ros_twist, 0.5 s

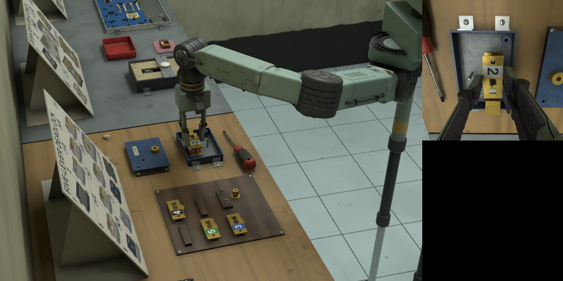R 745 -54 43, 0 0 -100, 100 9 0, 31. Base. Camera 982 1520 1063, -15 -82 -55, -98 18 -1

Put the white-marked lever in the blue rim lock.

twist: {linear: {x: 0.000, y: 0.000, z: -0.041}, angular: {x: 0.00, y: 0.00, z: 0.00}}
gripper: {position: 0.021}
cmd_vel: {linear: {x: 0.000, y: 0.000}, angular: {z: 0.000}}
